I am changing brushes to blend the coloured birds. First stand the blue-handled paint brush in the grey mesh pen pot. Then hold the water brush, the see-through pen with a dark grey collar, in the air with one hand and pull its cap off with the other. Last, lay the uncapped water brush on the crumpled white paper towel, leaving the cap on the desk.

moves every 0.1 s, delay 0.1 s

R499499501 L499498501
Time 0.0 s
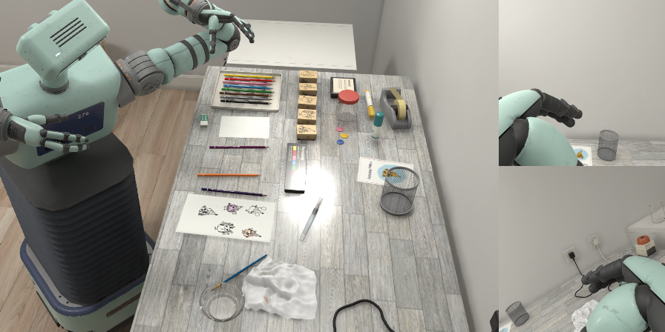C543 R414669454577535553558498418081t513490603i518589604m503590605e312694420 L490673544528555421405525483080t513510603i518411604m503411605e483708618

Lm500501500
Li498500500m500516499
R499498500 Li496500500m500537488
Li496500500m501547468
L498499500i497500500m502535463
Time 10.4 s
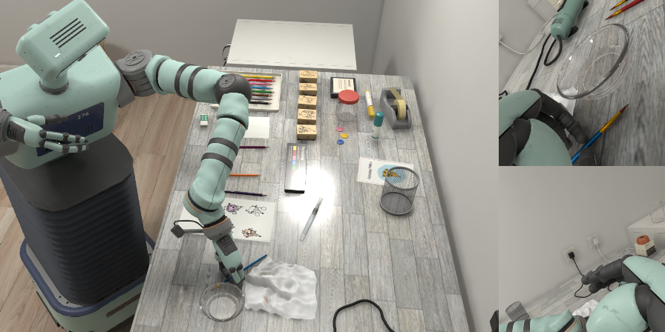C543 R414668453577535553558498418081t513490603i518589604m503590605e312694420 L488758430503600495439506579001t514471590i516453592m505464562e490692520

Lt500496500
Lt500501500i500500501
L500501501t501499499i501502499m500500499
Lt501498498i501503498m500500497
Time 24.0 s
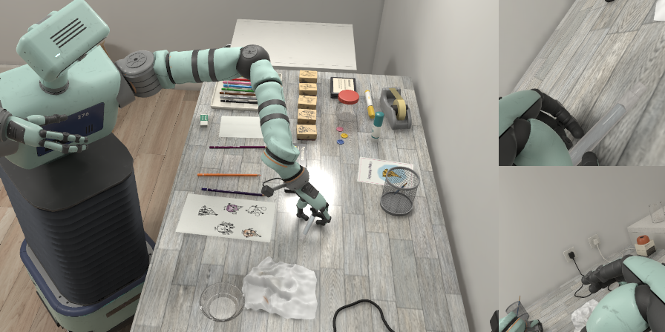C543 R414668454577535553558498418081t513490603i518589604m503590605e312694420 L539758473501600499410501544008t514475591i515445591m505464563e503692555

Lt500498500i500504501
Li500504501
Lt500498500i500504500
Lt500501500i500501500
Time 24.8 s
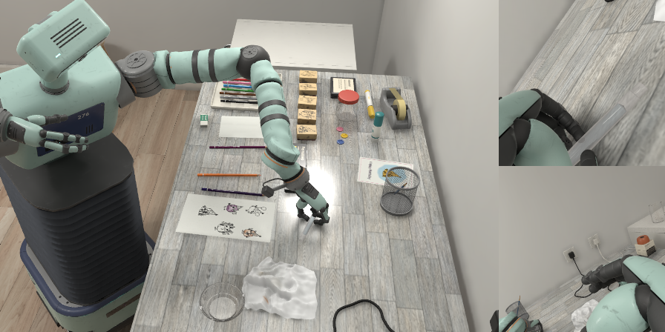C543 R414669454577535553558498418081t513490603i518589604m503590605e312694420 L539759473501600500410501544003t514474590i515451591m505464561e502692554

Lm500500497
hold
Li501505498m500500497
Lt501494498
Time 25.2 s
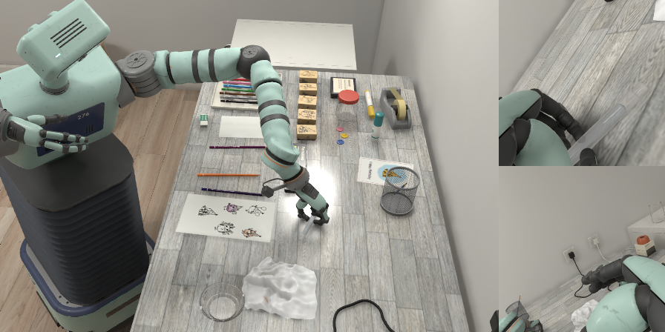C543 R414668454577535553558498418081t513490603i518589604m503590605e312694420 L539759473501600500410501544002t515473590i516451591m505464558e502692554

Rm500499500
Ri498500500m500487500 Lm500500498
Ri497500500m500460488
Ri496500500m501454471
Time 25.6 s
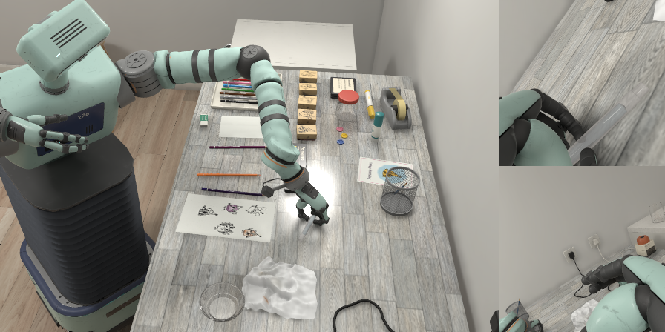C543 R414668454577535553558498418081t513490603i517589604m503586605e312694420 L539759473501600500410501544002t515472590i516451591m505464555e502692555

Ri497500500m502465461 Lm500499498
Rm502484469
Ri499500500m501495484
hold
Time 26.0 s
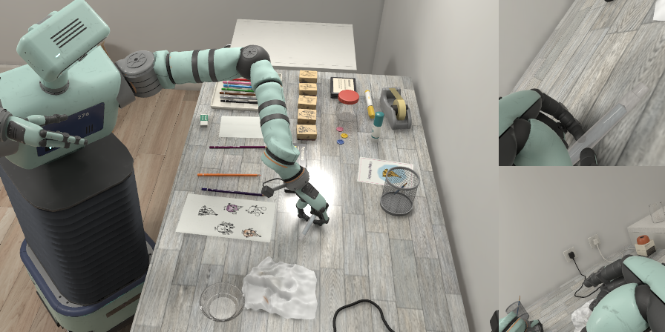C543 R414668454577535553558498418061t513490603i513589604m505538568e312694420 L539759473501600500410501544002t515472590i516451591m505463553e502692554

hold
R501502500502501501500t500505501i500495501 L499498501t502489495i502511495m500500501
R503505499505502502500t500509500i500490499 L499495501t502481489i503517489
R505510498508503503500t500511495i500489495 L499491501t503478486i503521485
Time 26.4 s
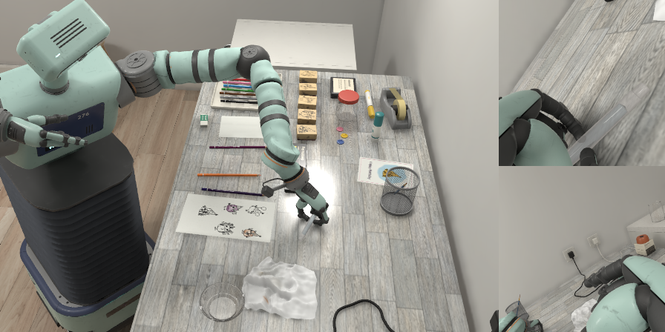C543 R414669454577535553557499418059t513491604i513587604m505536563e312694420 L539758473501600500410501544002t515472590i517452591m505463553e503692555

R506515497511504504500t500513489i500488488 L498486500t504478486i502520484
R508518496514504505500t500512487i500489488 L492481496499497501500t505478486i504521484m500500499
R509520496516505505500t500511491i500490492 L485478492498494502500
R509521495516506505500t501511495i501490497 L475477486497491503500
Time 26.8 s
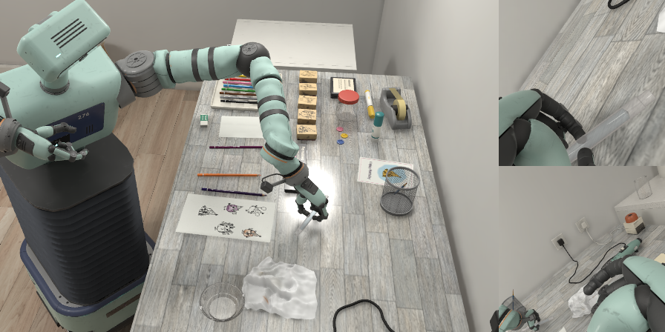C543 R417676452578530555552516416034t513507595i513570594m505536563e314697418 L537753473500600499409501542001t513471589i516453591m505463553e502689555

R509521495515505506500t501510498i501495499 L466476481497488503500
R509521495516505506500t501504499i501495500 L461476478496485503500
R509521495516506506500t500501500i500496500 L458478477495484504500
R509521495515506506500i500496500 L457478477495484505500
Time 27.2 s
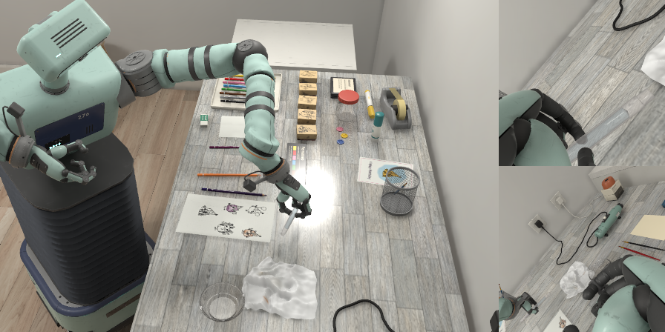C543 R422685449580523555543541420018t514518590i514562591m505536563e318701417 L524744465496600493403498526001t513471589i516452591m505463553e500684548

R509520496516505506500t500501500 L457478477495484505500
R510520496516505506500i500499500 L457478476495484504500
R510521496515506506500t500505498i501494498m500500499 L457478476495485504500
R509521495516506506500t500502500i500500501m500500499 L457478477495485505500
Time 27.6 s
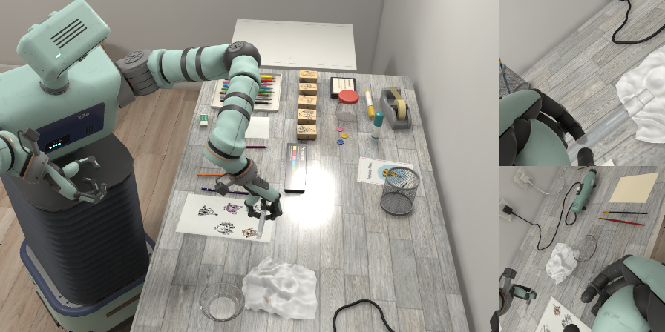C543 R427695447583517553533563429016t514518590i514558591m505536563e322706416 L505735454492598484400493502001t513471589i516452591m505463553e494679536

R509520495516505506500t500504499i500497499 L457478477495484505500
R510521496516505506500t500500501i499503501m500500501 L457478477495484504500
R510520496515506505500i500502500 L457478477495484504500
R510520496515506506500 L457478477495484505500
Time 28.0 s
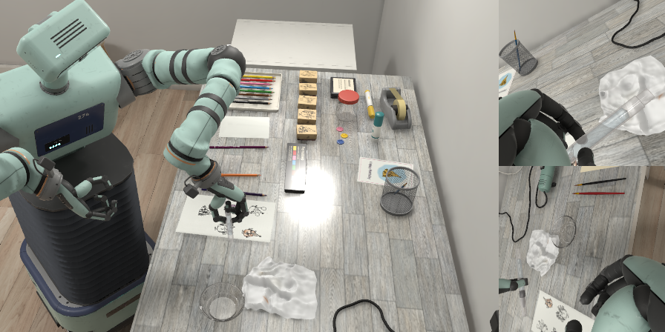C543 R431705444586512550521581445011t514522590i514556591m505536562e326713415 L486726443491596475403485478001t513471589i516452591m505463553e485674522

R510520496515505506500 L457478477495485504500
R512516496514505505500 L460480479496486504500
R515512496511504504500 L465482482496487504500
R519506495507502502500 L475487487496491503500
